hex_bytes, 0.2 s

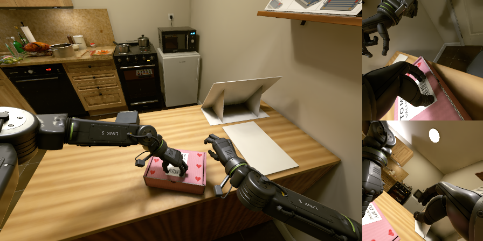R 100 405 347, -27 67 69, -23 -74 63, 22, tips 13 22 104, 20 56 105, 5 57 105, -8 34 55, -18 33 50. L -27 512 314, 1 100 1, -99 0 15, 42, tips 14 -12 105, 20 -66 105, 5 -68 105, -8 -33 56, -18 -33 50. Base. Head -4 39. Camera 1437, 0 63 78, 100 0 0

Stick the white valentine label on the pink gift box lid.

800800800800800800B8C8008008008008008008008008008008008008008008007F489C8008008008007E27EC7FC800800800800800800800800800800800800800800800800800800
